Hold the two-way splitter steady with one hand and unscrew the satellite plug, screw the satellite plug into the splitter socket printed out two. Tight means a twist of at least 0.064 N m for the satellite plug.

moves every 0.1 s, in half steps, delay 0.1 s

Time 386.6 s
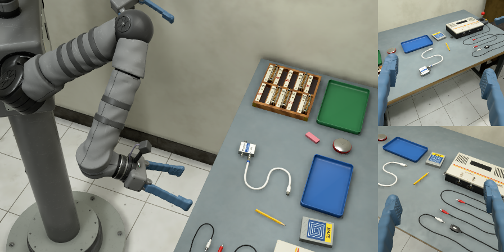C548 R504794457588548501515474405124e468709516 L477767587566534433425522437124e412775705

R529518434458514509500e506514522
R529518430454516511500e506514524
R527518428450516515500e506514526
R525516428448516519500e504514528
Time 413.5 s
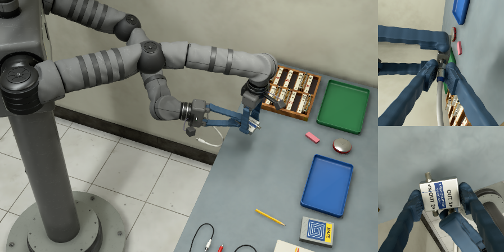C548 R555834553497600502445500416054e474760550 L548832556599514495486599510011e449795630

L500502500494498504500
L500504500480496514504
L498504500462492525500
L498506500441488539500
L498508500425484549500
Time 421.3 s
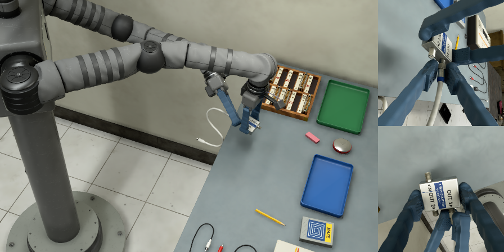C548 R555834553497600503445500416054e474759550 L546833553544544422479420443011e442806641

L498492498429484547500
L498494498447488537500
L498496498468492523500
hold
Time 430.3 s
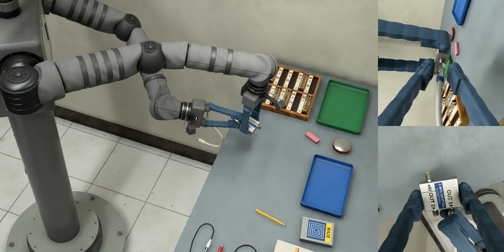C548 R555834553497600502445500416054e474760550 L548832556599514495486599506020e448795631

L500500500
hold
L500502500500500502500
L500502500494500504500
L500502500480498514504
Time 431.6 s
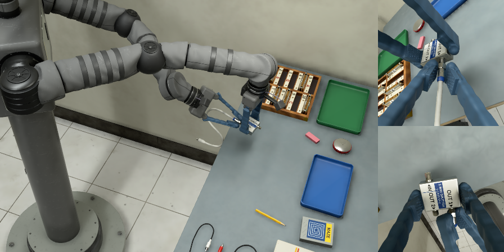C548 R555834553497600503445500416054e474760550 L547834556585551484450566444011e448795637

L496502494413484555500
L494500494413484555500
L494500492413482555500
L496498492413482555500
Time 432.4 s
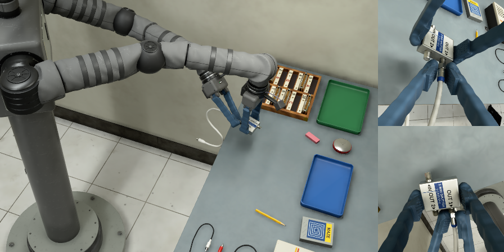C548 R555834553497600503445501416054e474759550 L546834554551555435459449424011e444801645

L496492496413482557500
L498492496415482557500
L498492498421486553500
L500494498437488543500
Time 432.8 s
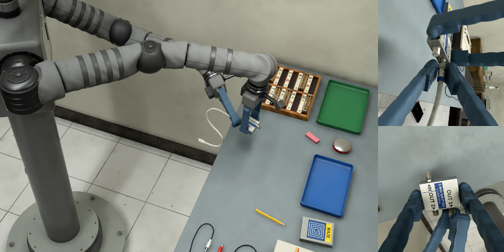C548 R555834553497600502445500416054e474759550 L545833553544532416490409461011e440810640

L500496500456492529500
hold
L500500500492498506500
hold
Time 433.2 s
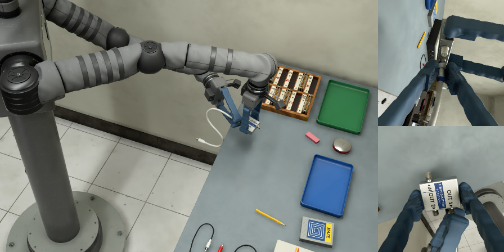C548 R555834553497600502445500416054e474760550 L545832553544513411511401491011e437814634

hold
L500500500500500500510
hold
hold
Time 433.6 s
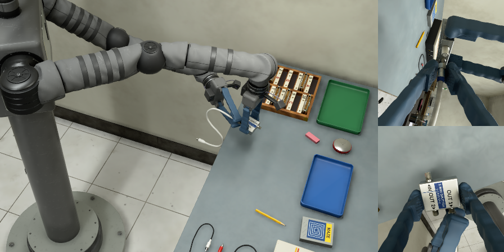C548 R555834553496600502445500416054e474760549 L545832553544513411512401491011e437814634

hold
hold
hold
L498500500508500496500
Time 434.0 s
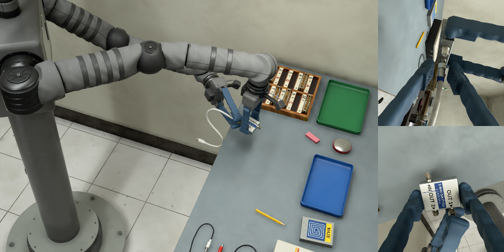C548 R555834553497600502445500416054e474760550 L545832553544513411512401491021e437814634

L498502502524504484500
L496504502545508467500
L494506506573514449500e517466554
L492508508595516438500
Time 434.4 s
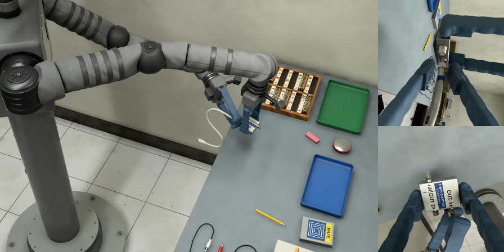C548 R555834553497600502445500416054e474760550 L545833553544522413500403475021e437813636

L496506510607518430500
L498508510609518430500
L502506510611518428500
L506504510611518428500
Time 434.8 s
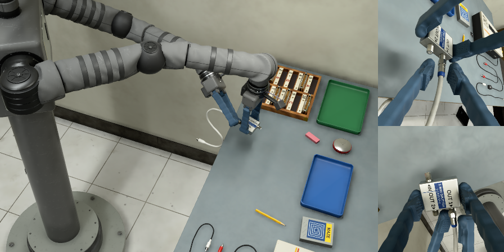C548 R555834553497600502445500416054e474760549 L544834554551552432461444427021e442804647

L508500510611518428500e522466480
L508498510611518428500
L508496510611516428500
L508494508611516428500
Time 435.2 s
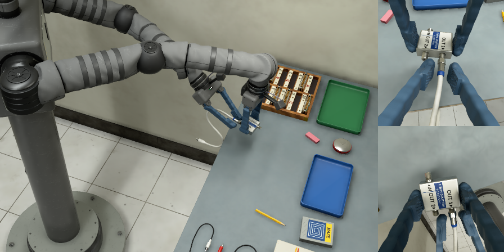C548 R555834553497600502445500416054e474760549 L545835556571560464443519420021e446797645

L508492506611516428500
L510490504611518428500
L512492500611518428500
L512492496601516432500
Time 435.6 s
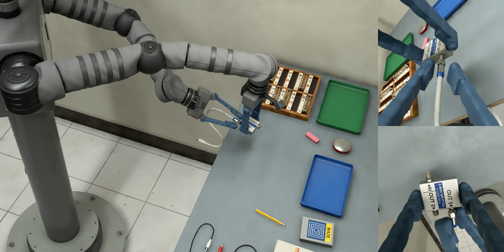C548 R555834553497600502445500416054e474760550 L546834557591540489459583461021e448796638

L508492494581512445500
L504492498555508463486
L502496500530504482500
L500498500
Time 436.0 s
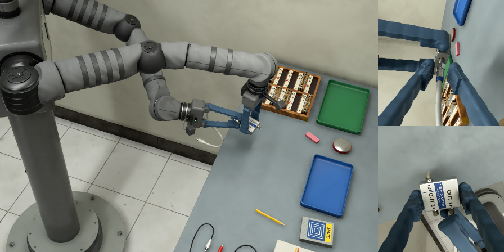C548 R555834553497600502445500416054e474760550 L548833556599513495487599506021e448796631

hold
L500500500500500500500
hold
L500502500494500502500
L500504500480496512504
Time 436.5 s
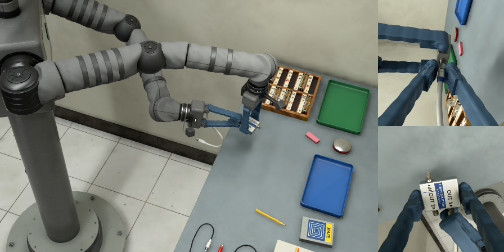C548 R555834553497600502445500416054e474760550 L548832556599512495489599508011e448796630

L498504502462494525500
L498506500441490539500
L498508500425488549500
L498508498415486553500
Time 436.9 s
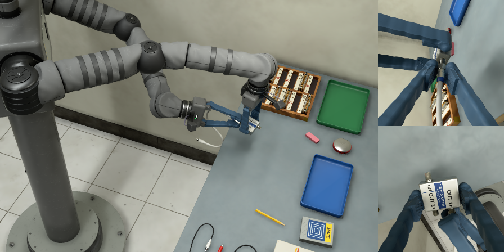C548 R555834553496600502445500416054e474760549 L548833556597523494476597489011e448796632

L496508498413486555500
L496506496413484555500
L496506494413484555500
L496504494413484555500
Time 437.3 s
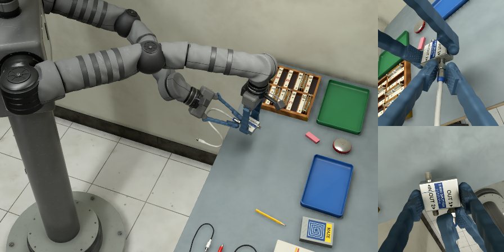C548 R555834553497600503445500416054e474760550 L547834556585549483451566443011e448796638

L496504494411484555500
L494502494411484555500
L494500492413484555500
L494498492413486555500
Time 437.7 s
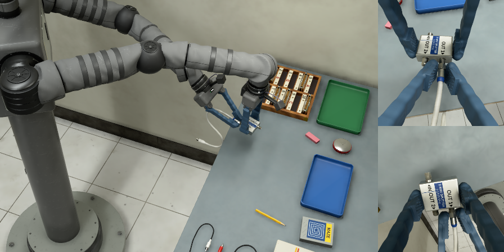C548 R555834553497600503445501416054e474760550 L547835555568561460444509418011e447796643

L496498492413486555500e482532508
L496496492413484557500e478542498
L496496494413484557500
L496494494413484557500
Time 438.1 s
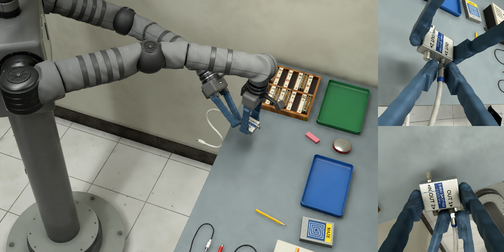C548 R555834553497600503445501416054e474759550 L546834554552554434458449425011e444801646

L496494494413484557500
L496492496413484557500
L498492496421486553500
L498494498437490541500
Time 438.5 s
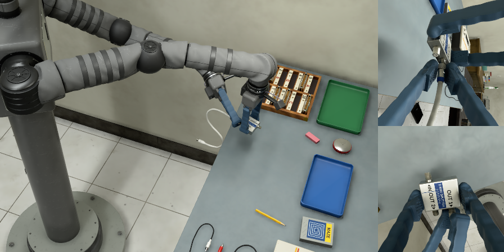C548 R555834553497600502445500416054e474759550 L545833553545534417485412455011e439810640

L498496498456494529500
L498498498478496514500
hold
hold
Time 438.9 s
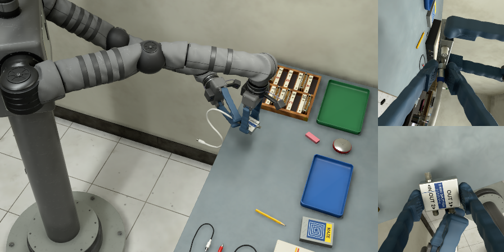C548 R555834553497600502445500416054e474760550 L545832553544512411510401492011e437814634

hold
L498500500502500500510
hold
hold
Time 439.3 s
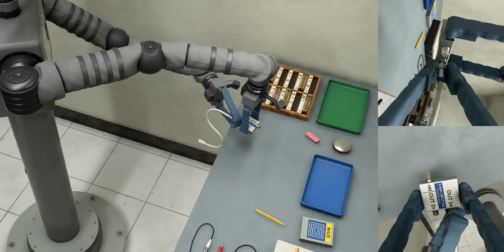C548 R555833553496600502445500416054e474760550 L545832553545512411511401492011e437815634

hold
L500502500506502496500
L500504500524504484500
L498506502547508467500
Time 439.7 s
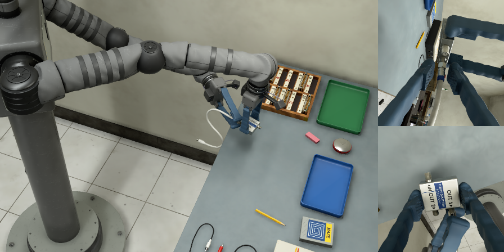C548 R555834553497600502445500416054e474760550 L545833553544513411510401490021e437815635

L494506506575512449500e517464558
L492506508595516438500
L494506510607518432500
L498508508609518430500
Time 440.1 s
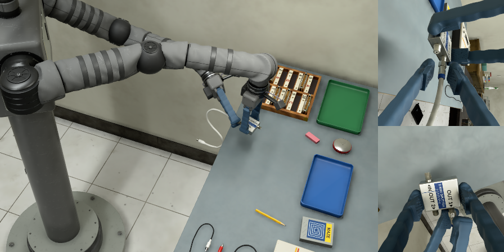C548 R555834553497600502445500416054e474760550 L544834554546538420479417449021e439810643

L502508508611518428500
L506504510611516428500
L508500510611516428500e522468480
L508498510611516428500
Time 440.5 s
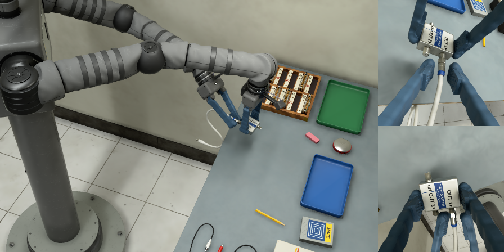C548 R555834553497600502445500416054e474760549 L544835555558558443450470419021e445799648

L508496510611516428500
L508494510611516426500
L508490508611516426500
L510490504611516428500
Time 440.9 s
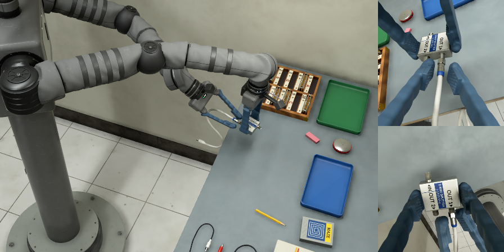C548 R555834553497600502445500416054e474760550 L546835557582552478448555435021e447796642

L512490498611514428500
L512490494601514432500
L508492496581512445500
L504494498555508463486
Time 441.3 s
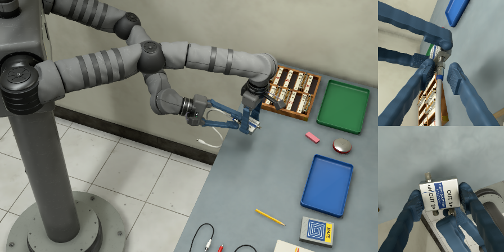C548 R555834553497600502445500416054e474760550 L548833557597522494478597489021e448796633

L502496500530504482500
L500498498
hold
L500500500500500500500
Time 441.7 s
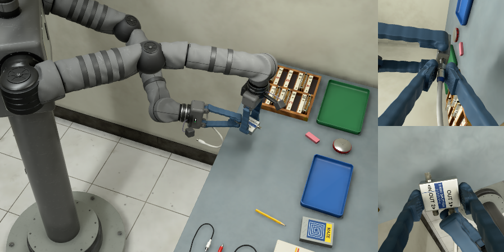C548 R555834553497600502445500416054e474760550 L548832556599511494490599508011e448796630

hold
hold
L500502500500500500504
hold
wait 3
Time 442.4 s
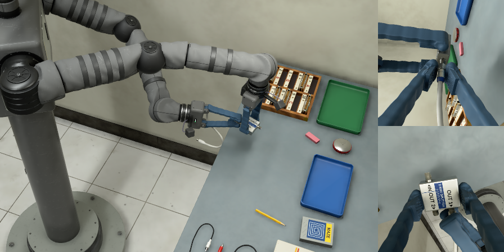C548 R555834553497600502445500416054e474760550 L548833556599511494490599508011e448796630

L500502500484498510500
L500502500468494521500
L500504500445492535500
L500506498429488545500
L500508498417488553500
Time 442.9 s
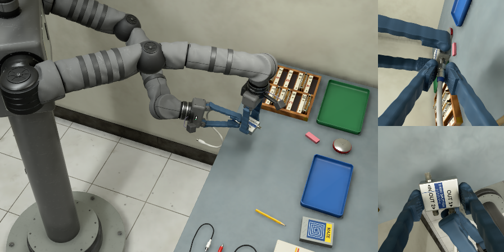C548 R555834553497600502445500416054e474760549 L548833556598520495480598492011e448796631

L498508498413486555500
L498506496411486555500
L498506496411486555500
L498504494411486555500
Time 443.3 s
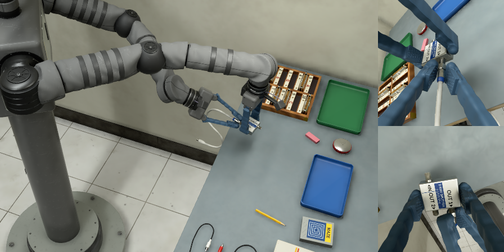C548 R555834553497600503445500416054e474760549 L547834556587547485453570446011e448796637

L496504494413486555500
L496502494413486555500
L496502494413486555500
L496500494413486557500
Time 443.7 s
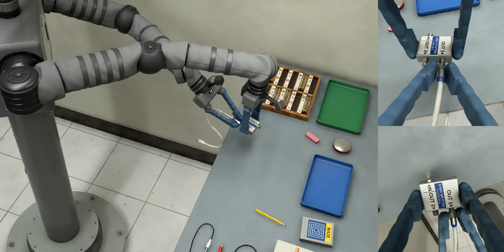C548 R555834553497600503445501416054e474760550 L547835555570560462444515419011e447796643

L496498494413486557500e484528512
L498496492413486557500
L498496494413484555500
L498496494413484557500
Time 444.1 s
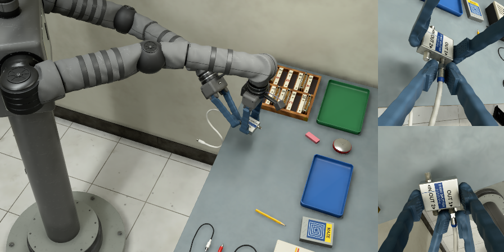C548 R555834553497600503445501416054e474759550 L546835554553555436456454423011e445800646

L496494496413484557500
L498494496413486557500
L498492496413486557500
L498492498413486557500
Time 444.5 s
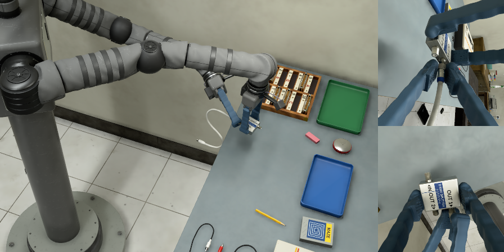C548 R555834553497600502445500416054e474760550 L545834553544532416485411458011e440809641

L498492498417486555500
L500494500431488547500
L500496500451492535500
L500498502472496518500
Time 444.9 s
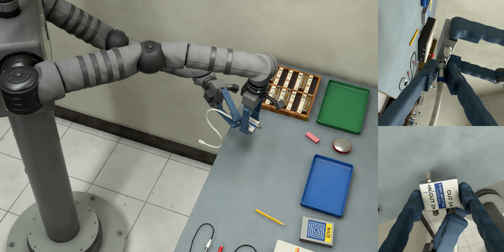C548 R555834553497600502445500416054e474760550 L545832553545503411518402506011e436816632

L500500500
hold
hold
hold
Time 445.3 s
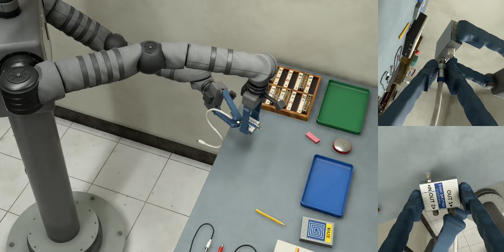C548 R555834553497600502445500416054e474760549 L545832553547496412526405518011e435817629

L496500502
L494498504
L494498508
L496498512
L502498516
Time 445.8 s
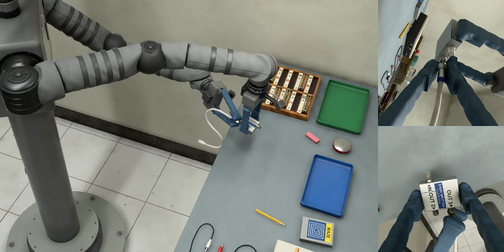C548 R555834553497600502445500416054e474760549 L544832554547496412526405518011e434818630

L506498520
L512498522
L514500522
L514500516
